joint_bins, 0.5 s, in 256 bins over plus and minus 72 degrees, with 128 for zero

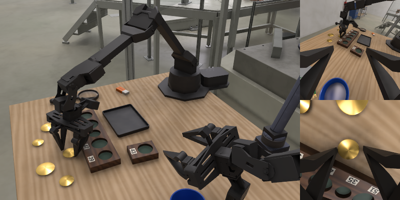R joints 28 41 68 2 62 166, 549 -206 833, 12 9 -99, 65 -76 1, 53. L joints 54 -1 129 -22 -20 -155, 321 64 1001, 45 -83 -32, -86 -50 11, 66. Camera 526 500 1400, -27 -82 -51, -95 31 0

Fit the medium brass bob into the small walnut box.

129 128 128 128 128 128 153 128 128 128 128 128 128 255
